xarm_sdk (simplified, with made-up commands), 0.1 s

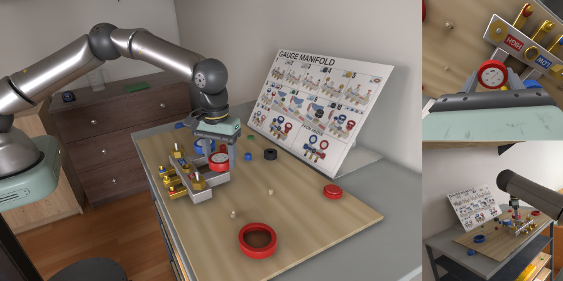R 574 -327 72, 0 0 -100, -56 83 0, 63. Camera 349 -864 439, 32 83 -46, 91 -41 -11
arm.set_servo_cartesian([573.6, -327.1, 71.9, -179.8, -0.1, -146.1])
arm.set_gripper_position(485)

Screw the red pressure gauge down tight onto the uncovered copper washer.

arm.set_servo_cartesian([573.9, -326.9, 73.0, -179.8, -0.1, -168.4])
arm.set_gripper_position(409)
